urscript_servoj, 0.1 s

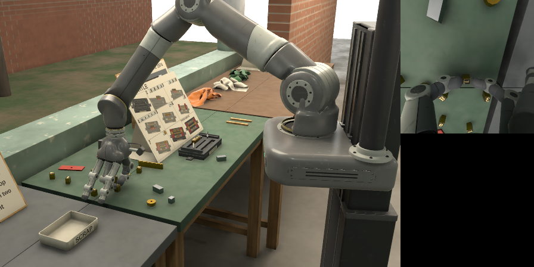R joints 30 55 18 93 -29 41 -87, 629 -144 819, 2 7 -100, 29 95 7, 17, tips 0 -22 157, 30 124 157, 0 19 159, -30 124 158. Torso joints 816. Base. Camera 214 1041 1462, 11 -93 -35, -99 -12 0
servoj([0.5153, 0.9643, 0.3158, 1.6176, -0.5065, 0.7100, -1.5210])
rq_move(226)
set_thumb([0.000, -0.022, 0.157])
set_index([0.030, 0.124, 0.157])
set_middle([0.000, 0.019, 0.159])
set_ring([-0.030, 0.124, 0.158])
set_torso([0.816])
set_base([0.000, 0.000, 0.0000])

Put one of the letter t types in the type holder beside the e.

servoj([0.5136, 0.9767, 0.3131, 1.6129, -0.5089, 0.7005, -1.5209])
rq_move(238)
set_thumb([0.000, -0.018, 0.158])
set_index([0.030, 0.125, 0.158])
set_middle([0.000, 0.015, 0.160])
set_ring([-0.030, 0.125, 0.157])
